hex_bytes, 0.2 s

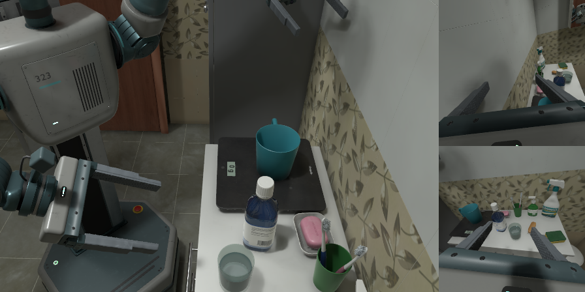R -114 507 391, 85 49 17, 5 24 -97, 106. L 253 354 878, 43 32 -85, -90 17 -40, 128. Camera 786, 1 66 75, 100 -1 0

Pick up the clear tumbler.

67583B9CF7797E2728362800800800800800800000
